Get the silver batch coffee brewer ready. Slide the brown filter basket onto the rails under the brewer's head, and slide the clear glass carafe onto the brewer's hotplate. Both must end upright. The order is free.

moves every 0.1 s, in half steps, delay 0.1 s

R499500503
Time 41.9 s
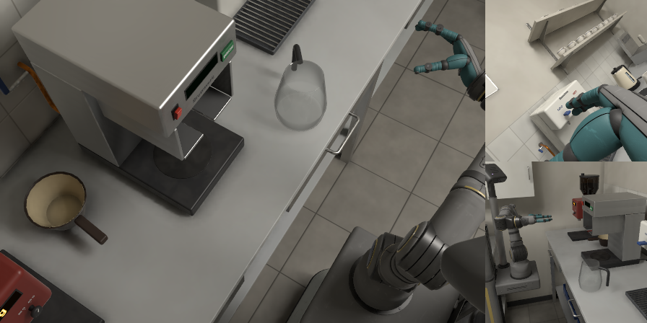C562 R578696417402500519519492598081t513490603i518589604m503590605e570709322

R496502500503498496500t500506501i500494501m500494500
R492502497506498490500t500511501i500489501m500488500
R486504494512496483500t500508501i500491501m500488500
R481506489517492476500t500505500m500495500
R474510484522490469500t500501500i500501500
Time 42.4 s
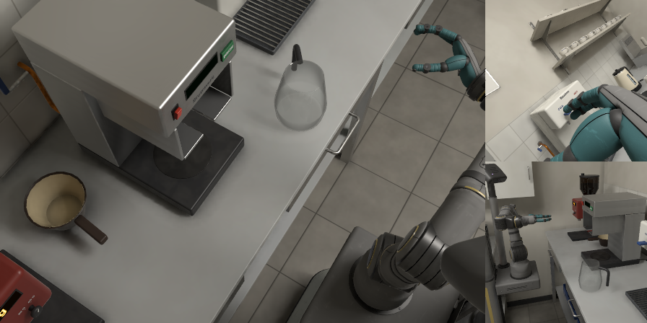C562 R576697416402505518517487598067t513499605i518579606m503578605e570709322

R467512479527488464500t500511501i500493501m500497500
R457514473528488463500t500502500i500499500m500498500
R450514467528486463500t500508500i500496500m500497500
R441516463530486462500t501518499i500490500m500493500
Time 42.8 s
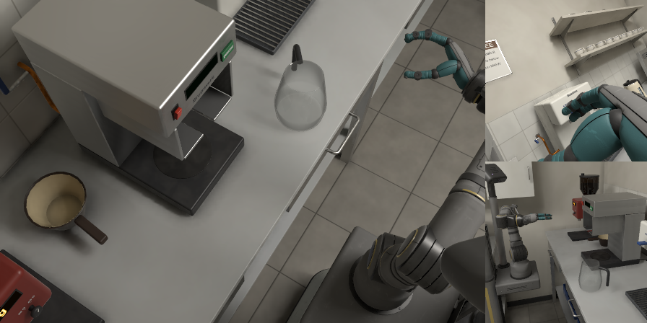C562 R571699413403522514507471595059t513504605i518576606m503576605e569710319

R434518459530484462500t500501500i500501500m500499500
R428520456530484462500t500493499i500503499m500502500e480520456
R423522454531484464500
R417524450531484464500
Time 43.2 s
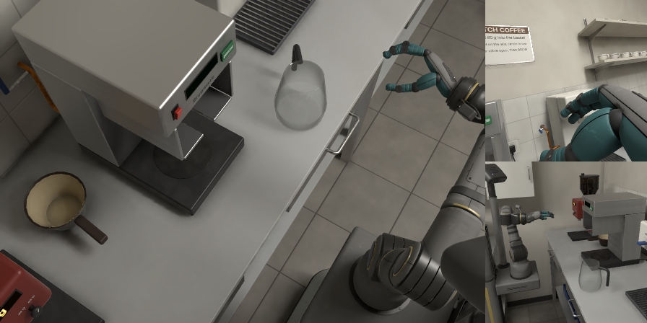C562 R561703406409539511491455589055t513507605i518575606m503575605e567713312

R409528450532482466500t500497500e472530449
R404530448532480466500e471534447
R399534446533480468500e473538446
R394536446533480468500e475544446
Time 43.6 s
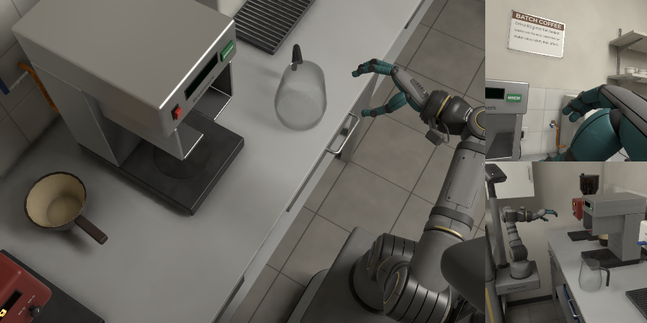C562 R547708397417554511474443578061t513502604i518576605m503576605e562718303

R389538444534480469500e474548448
R385542446534480469500e477548451
R381546446533478472500e475550455
R378550450533478472500e478550457
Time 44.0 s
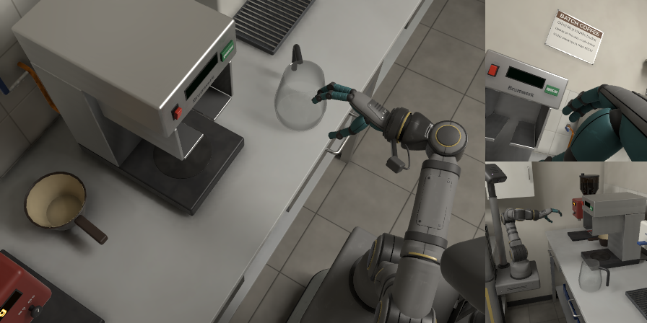C562 R529714388426566514455436563062t513502604i518576605m503576605e558726295

R376554451534478474500e485548463
R375556453534478474500e484546468
R375558456533476477500e486542471
R375558458534476478500e487534479
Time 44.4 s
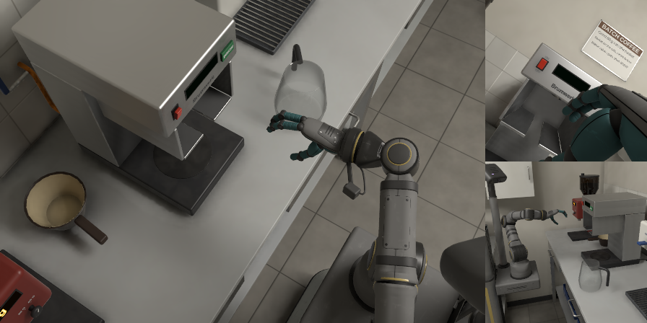C562 R510723380435573519439434544062t513502604i518576605m503576605e555734289

R375560462532476479500e490526485
R375562465533478481500e490520489
R375564467533478481500e498508496
R374566468534476483500e495500503
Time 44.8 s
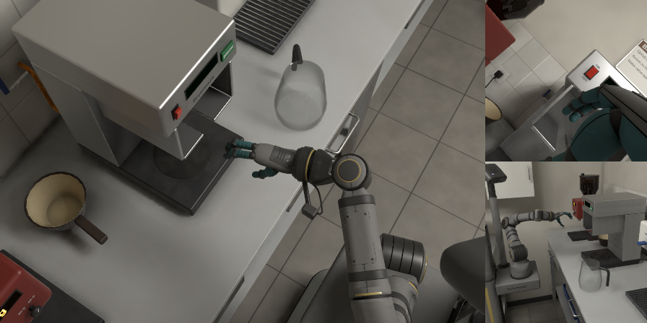C562 R490733374441577525426436523062t513502604i518576605m503576605e554738287

R375566469534476483500e484498508
R376568471534476483500e466502513
R375568474535476485500e454508515
R376570476535474485500e444514517
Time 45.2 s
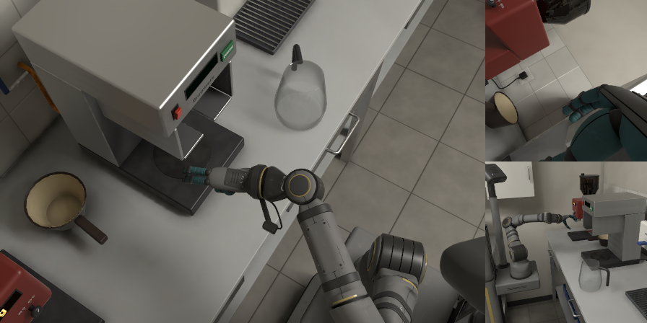C562 R470744369446577533418442501062t513502604i518576605m503576605e550738288

R375570478534474487500e435522522
R376572480536472486500e429530525
R377572484537472488500e427538528
R381572486537472488500e432528534
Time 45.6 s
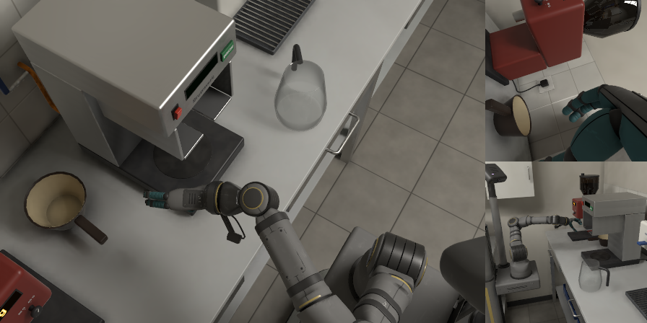C562 R450756365447575540415452478062t513502604i518576605m503576605e539742292

R384572487538470490500e437524539
R389568489538470490500e441518543
R397564492538470492500e442524545
R405560494538470492500e448516549
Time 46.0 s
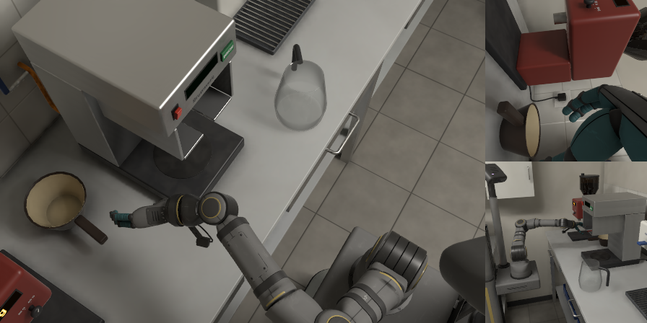C562 R431768363446570547417465456062t513502604i518576605m503576605e529746298

R411556498539470494500e453510553
R421550500539470494500e456512551
R431546501538470496500e459518548
R444540504537470497500e464518545
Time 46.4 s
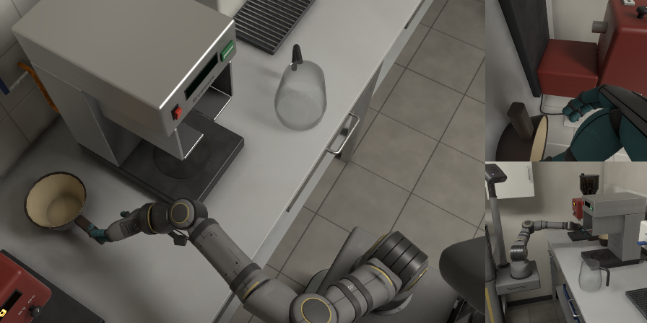C562 R417777363441561552425481437062t513502604i518576605m503576605e521749306

R454534506534474496500e471518540
R465526506528478497500
R473520505524482499500
R482514505518486500500
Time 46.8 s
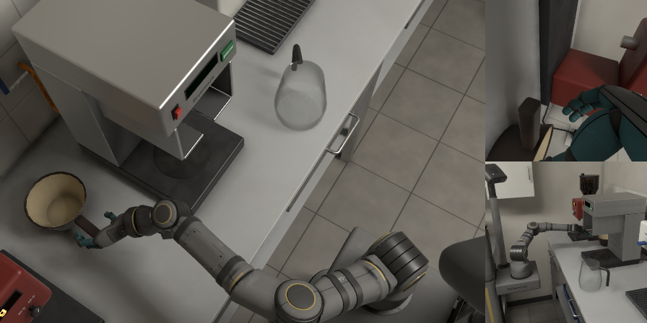C562 R409782364435553554434495425062t513502604i518576605m503576605e517752312

hold
hold
hold
hold
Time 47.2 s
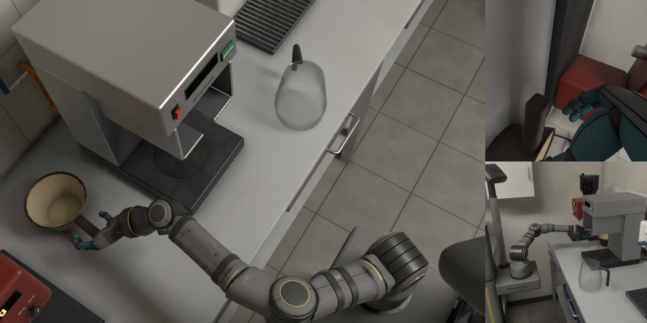C562 R407784364432550554438500422062t513502604i518576605m503576605e516753313

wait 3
R502498504
hold
hold
R501498502
hold
Rt500501500i500498500
R493506508t500505500i500494500m500495500e495498512
R484518517e489498526
R471530526t500505500i500494500m500495500e481506541
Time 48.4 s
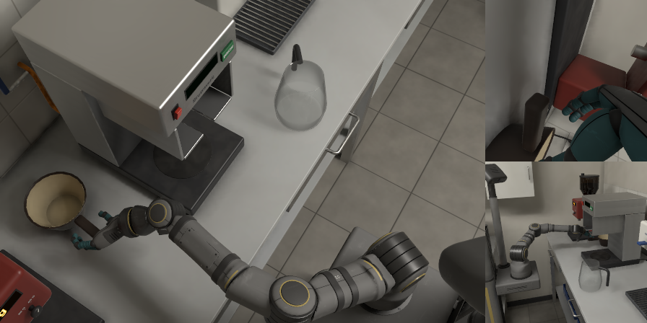C562 R407784364432550554438500422056t513504604i518573605m503574605e516753314

R464538532t500505500i500494500m500495500
R463538532t500505500i500494500m500495500
R468534530t500504500i500495500m500495500e481516550
R477524521t500504500i500495500m500495500e487506540
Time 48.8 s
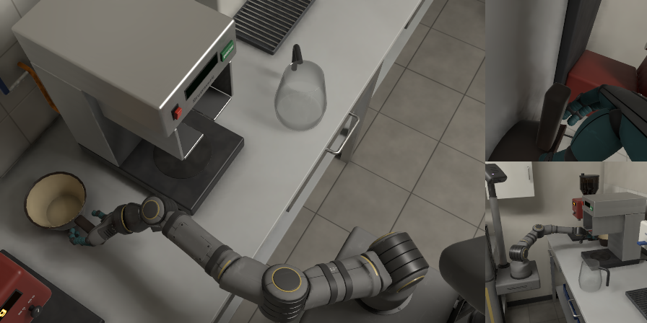C562 R401790369432550554438500422044t513510604i518566605m504568605e512757322

R488512513t500504500i500496500m500495500
Rt500504500i500496500m500495500
Rt500504500i500496500m500495500
Rt500504500i500496500m500495500
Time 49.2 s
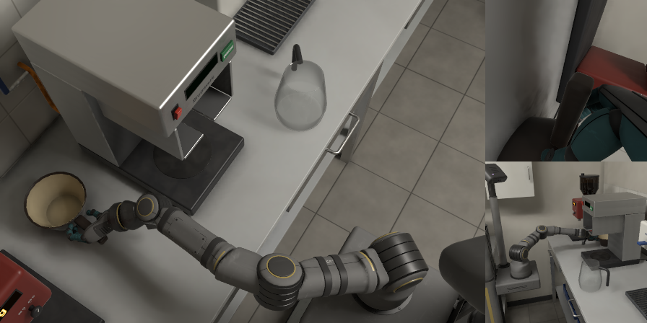C562 R399793371432550554438500422034t513514604i518561605m504562605e511756325

R501498502t500504500i500496500m500495500
Rt500504500i500496500m500495500
Rt500505500i500496500m500495500
Rt500505500i500496500m500495500
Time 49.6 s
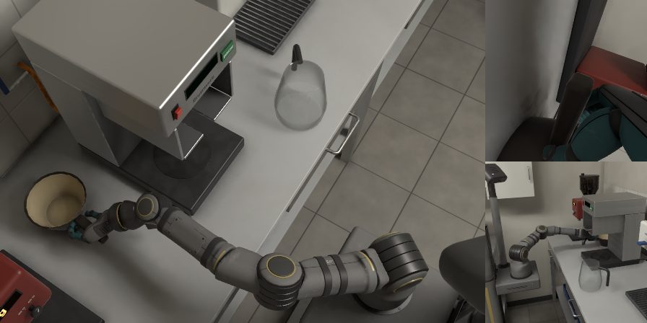C562 R399793371432550554438500422025t513519605i518556605m504556605e511756325

Rt500505500i500496500m500494500
Rt500502500i500499500m500499500
Rt501519494i500490496m500494497
Rt503534485i499480491m500489494
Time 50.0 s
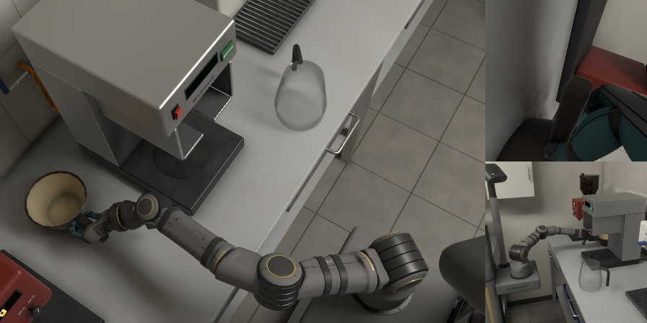C562 R399793371432550554438500422021t513520605i518554605m504554606e511756325

Rt505541478i499474487m500485492
hold
Ri499473487m501484493
hold
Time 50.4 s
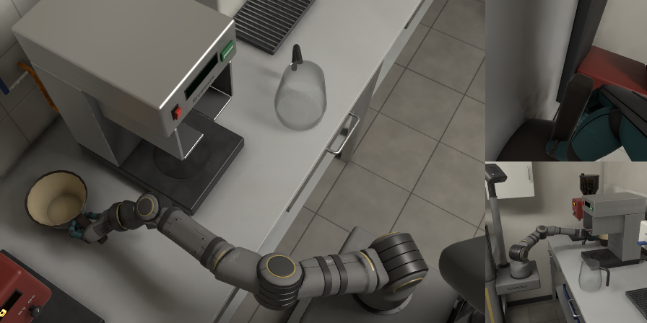C562 R399793371432550554438500422017t513523604i517553605m502553605e511756325

hold
R508482498501500502500
R518462495502500504500
R533438490504500507500
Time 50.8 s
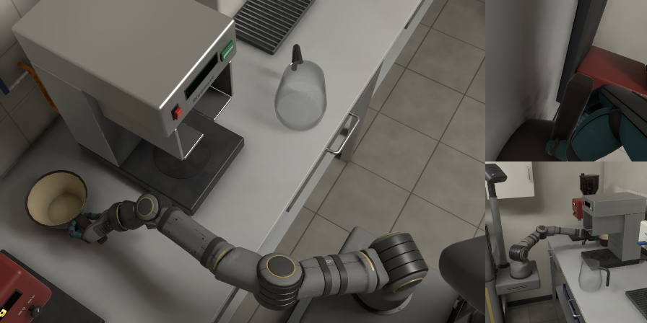C562 R399792371432549554438500421017t513524604i518553605m502554606e512755324

R550422484506498508500
R571414477507496510500
R591412472507494510500
R605416469507494510500
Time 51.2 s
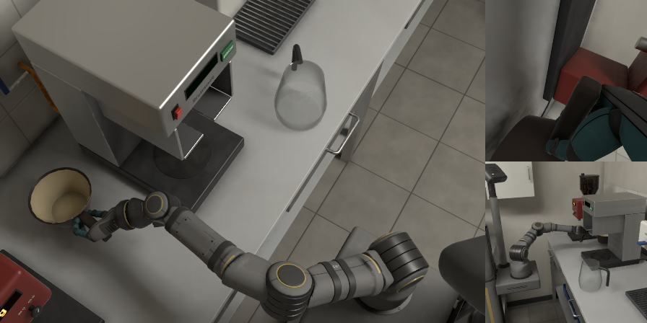C562 R407780368429545555439500421017t514524604i519553605m502554606e518746314

R615422466506494508500i498472486m502483492e577446423
R620430466505494506500e578468420
R623432464503494505500e578484420
R624432466503494505500
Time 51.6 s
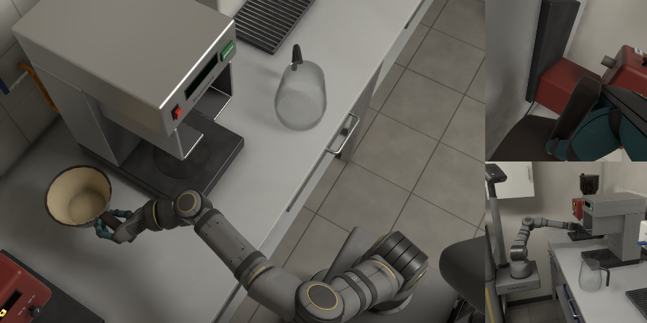C562 R425768362425540553442500418017t514524604i518553605m506554606e531739302

R625432468502494504500
R627434472501494502500
R628434473500494500500
R628436478500494500500e588492457
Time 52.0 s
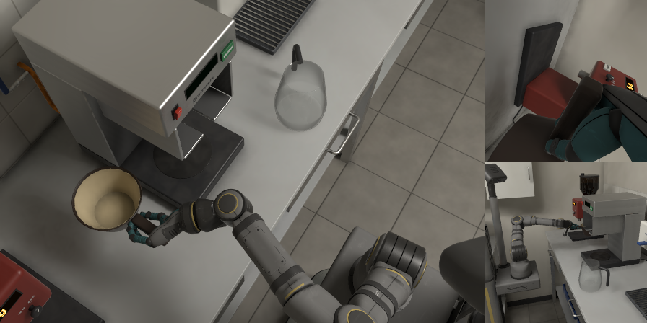C562 R445757356423537551445500417017t514524604i518553605m506554606e546735293

R627436480500494500500e565524451
R627436485500494500500e536548452
R627432489500492500500e518552460
R627430498500492500500e503540476
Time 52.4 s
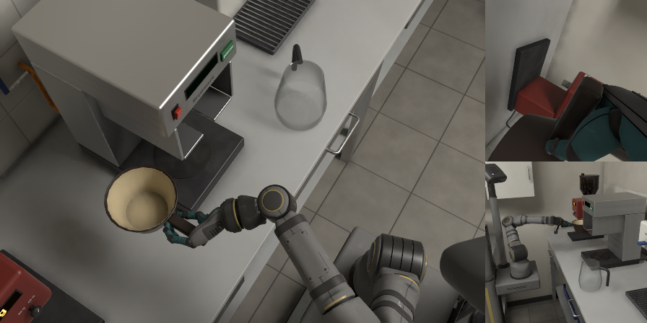C562 R466747352421537549448500415017t514524604i518553605m506554606e554739285

R624428506500490500500e501512493
R621428522500490500500e499480512
R615428536500488500500e497452530
R600434552500488500500e504430547
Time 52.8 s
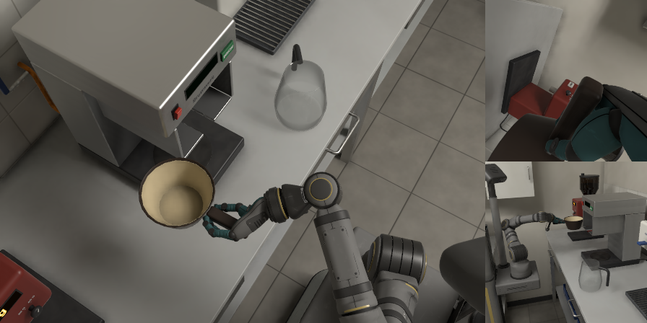C562 R486735353418537544452500412017t514524604i518553605m506554606e554739286

R585442562500486500500e508418561
R567456565500488500500e508422565
R551470561500488500500m498482491e505434563
R533482544
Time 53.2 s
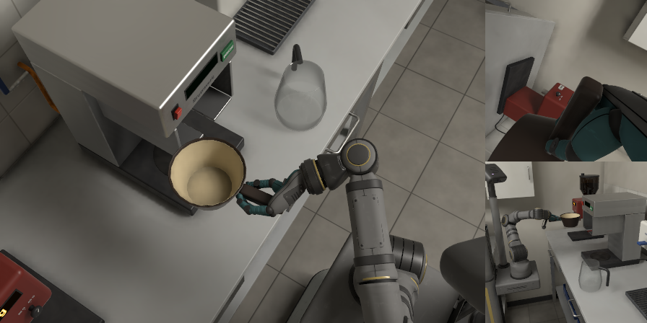C562 R499727362415537538459500409017t514524604i518553605m506554606e555727295

hold
hold
Rm503485492
hold
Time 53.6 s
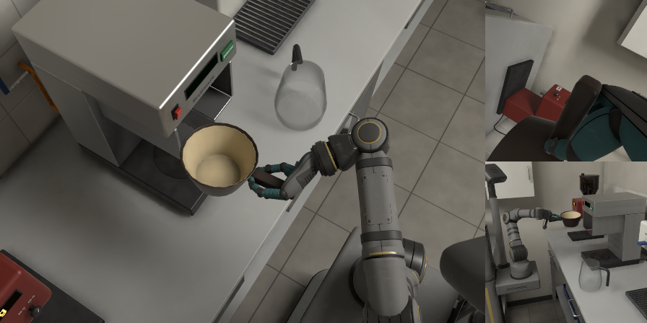C562 R502725365414537536462500408017t515523604i517553605m501552606e556724298

hold
hold
R499500503
R497500504
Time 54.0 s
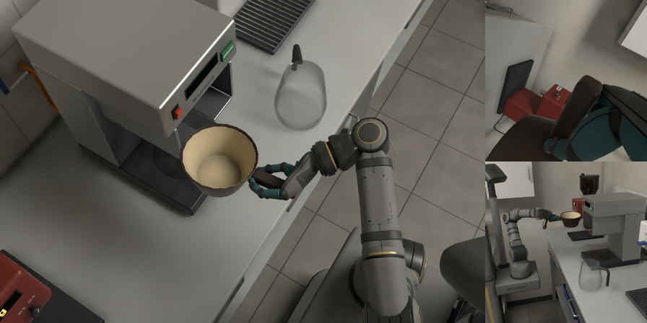C562 R502725365414537536461500408017t516523604i517553605m504553606e556724298

Rt501539479m500484491
hold
hold
hold
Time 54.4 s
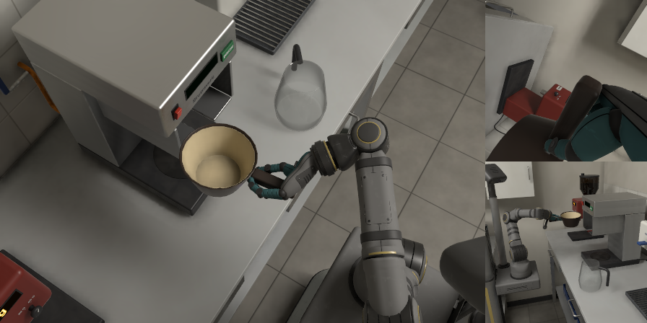C562 R502725365414537536461500408017t515523604i517553605m504553606e556724298

R507500523502500499500e510484515
R515500544504502496500e519468533
R523500571507502492500e525452554
R523500589509504491500e535446570
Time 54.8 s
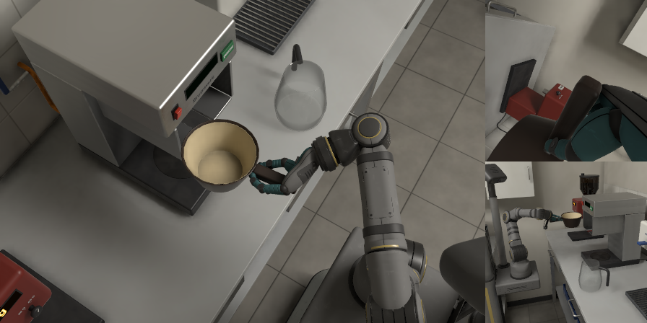C562 R504725371415538537461502408017t515523604i517553605m504553606e558720302

R507502602e543444584
R484504605504506496500e539448590
R455506597504508498500
R431508584502508499500
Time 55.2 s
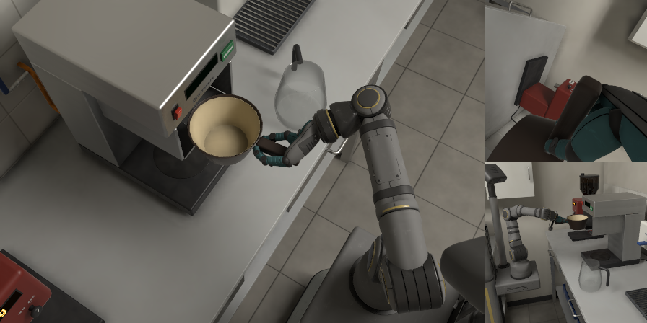C562 R503726387418540540459506409017t515523604i517553605m504553606e564711316

R417510571502510499500t500539479i499473486
R411512563500510500500
R410512557501510502500
R410512552501508502500
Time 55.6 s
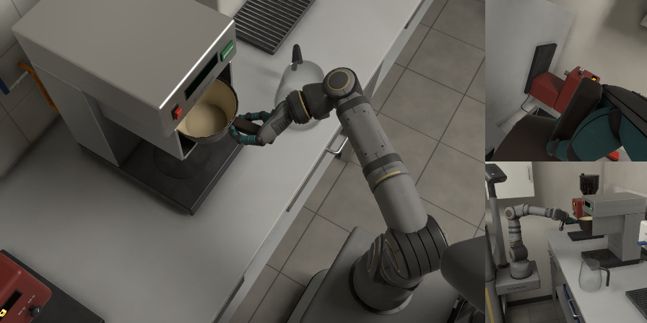C562 R489728398420541544455507411017t510524604i518553605m504554606e566708329

R416510547501508502500
R424506541501508502500t507538480i498474487m500481490
R437504534
R448502526501506502500
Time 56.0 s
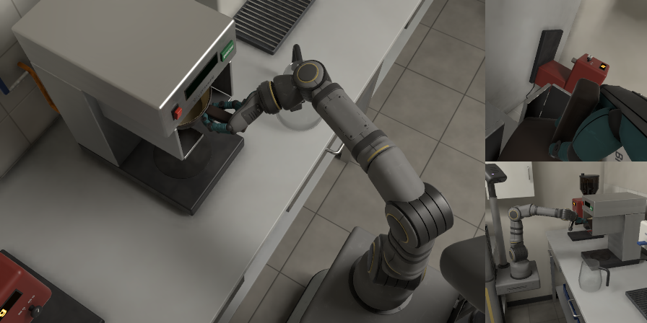C562 R477730405422541547452507413016t510523604i518552605m498553605e568707341

R468500516
Rt504538479i498486493
R495500503
hold
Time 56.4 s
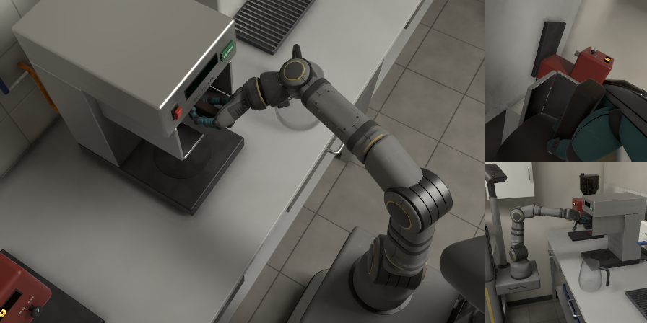C562 R473730407422540548450507414011t513525604i520544602m499553604e568707345

Ri497488494m505482491
hold
hold
R499500503504502496500t503535481m499481491
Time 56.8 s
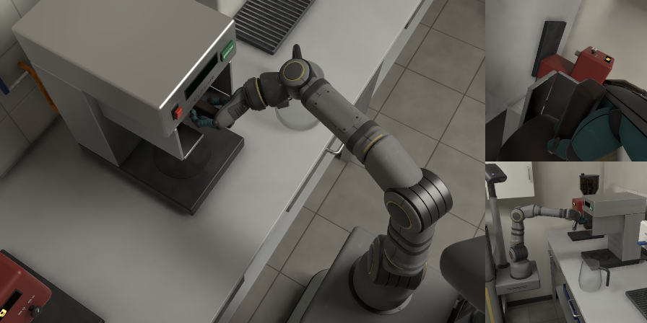C562 R473730407422540548450507414012t512525604i517545602m507555605e568707345

R499498503512504492500t502530486i500492497m497483492
R498498501516504487500t502523489m496487494
R498500501519504488500t504519490i501495498m497488494
R498504501519504488500t506523487i500492496m498486492
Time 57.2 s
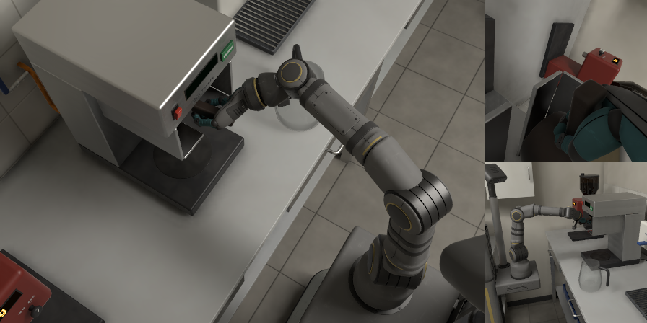C562 R473731408426542553449517416000t510535601i517540600m506549603e568707344

R496506502519504488500t506524486m499485492
R499506503513504491500t507527485i499490496m497484492
Ri500489496m498484492
Rt509526484m501483491
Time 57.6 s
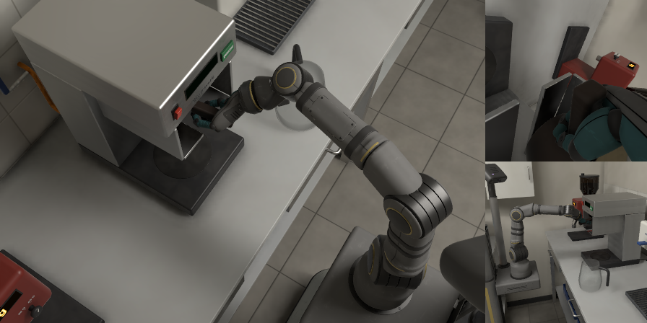C562 R473732408430542558448526419000t509537600i517538601m504545603e567707343

Rt509527483i499488494m500483490
Rt509528483
hold
R501498502502500499500t510528483m501483490
R501500506505504493500
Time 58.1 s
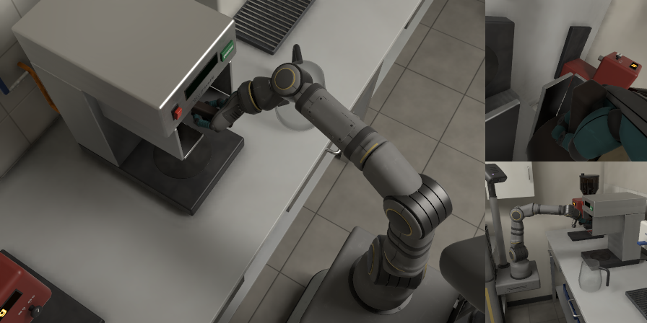C562 R473732409430542558448527419000t510537601i517537601m504544603e567707342

R504500512509508487500t510528482
R506502512512512480500t510528482i499489494m501483489
R509502513513514478500
R510504511515514477500t510527483i499488493
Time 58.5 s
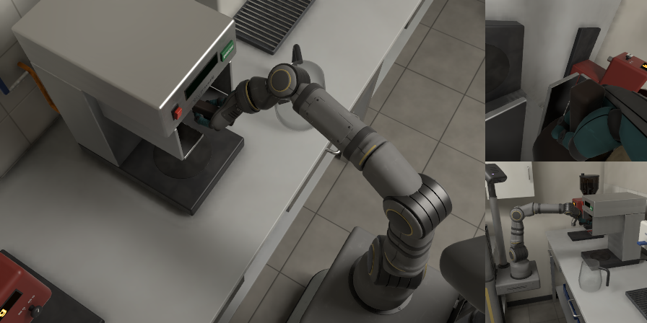C562 R474733410438545564447537423000t510539600i517537601m504542603e567707342

R508504512515514477500i499487492
R507504510513512478500m501484489
R504502507512510483500
hold
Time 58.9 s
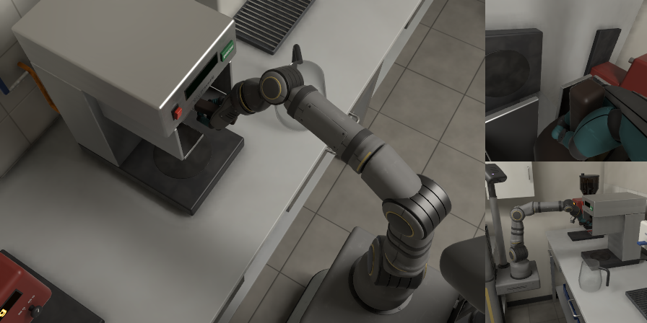C562 R476734412448547572448549430000t510540600i517537601m504542603e567707343

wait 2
Rt510527483
hold
R501500502500500500500t508521488i499490495m501487492
R501500506500500496500t503507497i500497499m500495498
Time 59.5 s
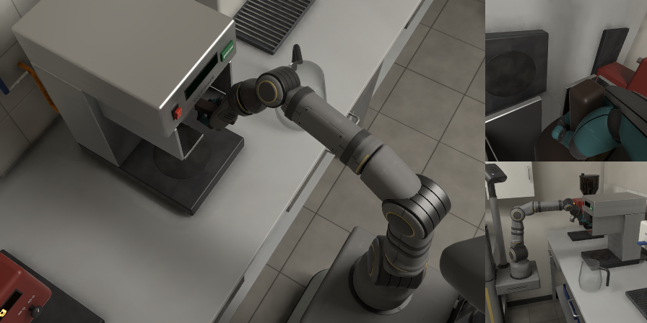C562 R476734412450546573448551432000t510540601i517537601m504542603e567707342

R503502510502502490500t500499500i500501500m500501500
R502502513503502487500t500499500
R500504513504504489500t501499499i500502499m500502499
Rt501499500i500502500m500501499
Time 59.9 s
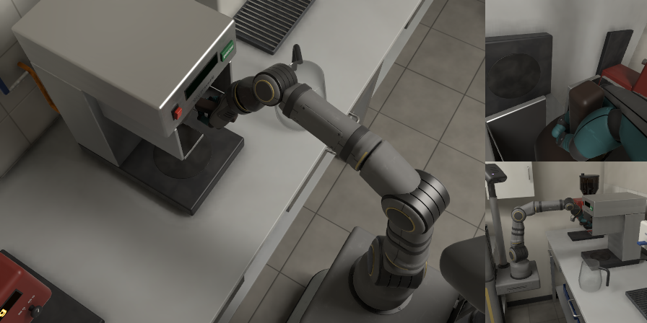C562 R476734414454548574450555433000t509537601i517539602m503545604e567707346

Rt502494501i500508501m500506500
Rt503483503i501517503m500512501
Rt505474503i501523504m500518502
Rt503475502i500524502m500519501
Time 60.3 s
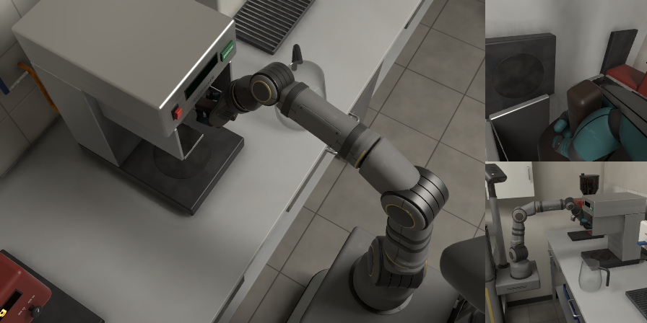C562 R476734414455548575450556434019t512523603i518554604m503556605e567707346

Rt501479501i500522501m500520501
hold
hold
hold
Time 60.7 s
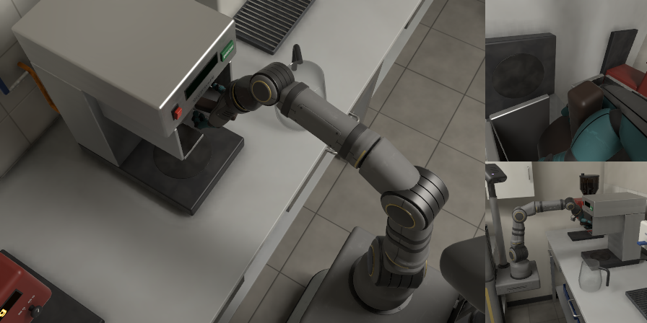C562 R476734414455548575450556434060t513503604i518575605m503575606e567707346

hold
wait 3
R500486487
R503472470496498502500
R510462459491496509500
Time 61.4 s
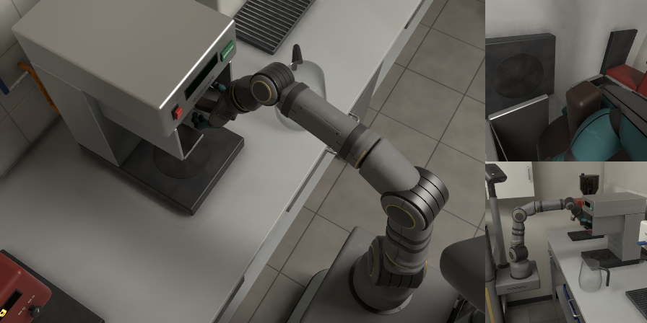C562 R476733412455549575450556434061t512502604i518576605m503576606e567707345

R522462460484494517500e494500440
R537468470477490525500e493502438
R546476481471488531500
R554480486469486536500
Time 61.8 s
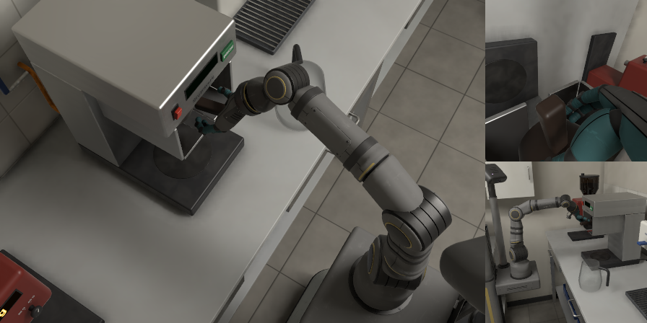C562 R481728406446551567448542426061t512502604i518576605m503576606e566707335

R561478487469486536500
R580468482470484529500
R600460481471482519500
R614472507476482510500
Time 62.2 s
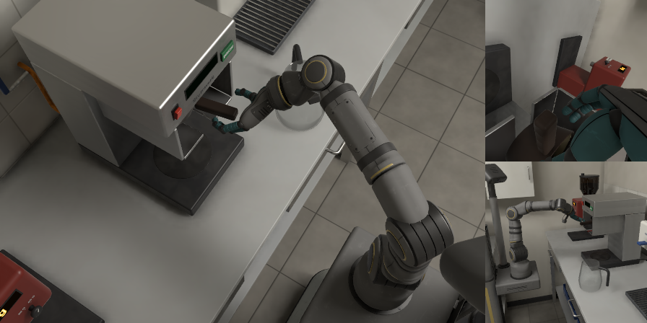C562 R492723403432550554449520417061t513502604i518576605m503576606e567707330

R614494543479484504500
R603520580485486501500
R594538602487488500500
R588546612488490499500
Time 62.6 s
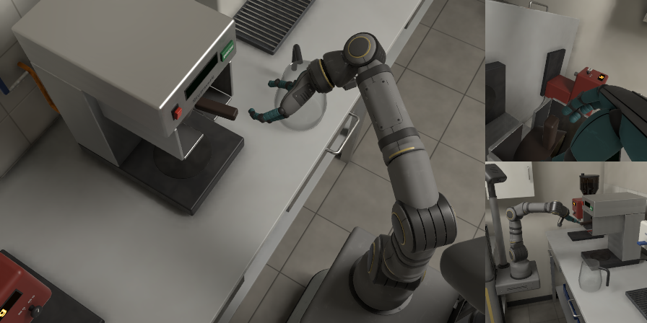C562 R509724411427553543456511411061t513502604i518576605m503576606e570707340

R585548614491492500500
R583550615493494499500
R583550615493494499500
R581556611493494499500e541546621
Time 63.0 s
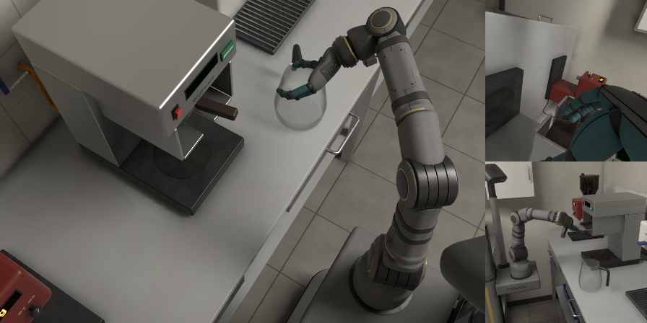C562 R523731429425555537460506409061t513502604i518576605m503576606e575710359

R578566606491494500500
R575580594494494501500
R568592582494496501500
R558598565496496500500e537562573
